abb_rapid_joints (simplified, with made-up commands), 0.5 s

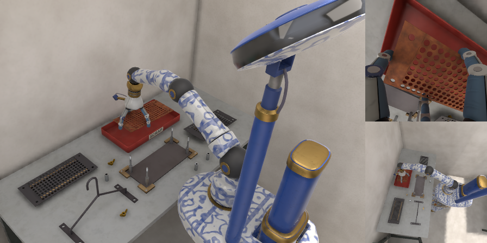R joints 11 62 1 50 4 69 79, 680 -87 76, 0 9 -100, -1 -100 -9, 142, tips 0 -77 147, 71 37 146, -71 37 146. Torso joints 526. Base. Camera -315 818 1130, 48 -63 -61, -76 -65 7
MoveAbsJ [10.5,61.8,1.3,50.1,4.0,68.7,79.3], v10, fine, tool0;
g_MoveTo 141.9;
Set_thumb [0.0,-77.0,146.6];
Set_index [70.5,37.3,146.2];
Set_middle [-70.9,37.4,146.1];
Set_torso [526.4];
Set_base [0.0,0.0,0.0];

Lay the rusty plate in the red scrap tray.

MoveAbsJ [10.5,65.4,1.1,49.4,4.3,65.9,79.3], v80, fine, tool0;
g_MoveTo 126.6;
Set_thumb [0.0,-72.7,147.2];
Set_index [11.0,26.3,147.2];
Set_middle [-9.9,25.6,147.0];
Set_base [0.0,0.2,0.0];
